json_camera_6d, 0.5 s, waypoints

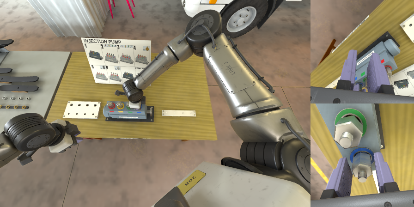R -97 8 651, 0 38 93, 11 -92 37, 38. L -318 137 450, 0 38 93, -56 -77 31, 20. Base. Camera 788, 0 -38 -93
{"right": {"position": [-0.097, 0.008, 0.651], "rotation": [-0.994, -0.101, 0.039, 0.109, -0.921, 0.375], "gripper": 0.038}, "left": {"position": [-0.318, 0.137, 0.450], "rotation": [-0.832, 0.514, -0.211, -0.555, -0.771, 0.311], "gripper": 0.020}, "base": [0.000, 0.000, 0.000]}

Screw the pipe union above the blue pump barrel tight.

{"right": {"position": [-0.098, 0.007, 0.651], "rotation": [-0.969, -0.231, 0.093, 0.249, -0.895, 0.369], "gripper": 0.000}, "left": {"position": [-0.318, 0.137, 0.450], "rotation": [-0.832, 0.514, -0.211, -0.555, -0.771, 0.311], "gripper": 0.020}, "base": [0.000, 0.000, 0.000]}
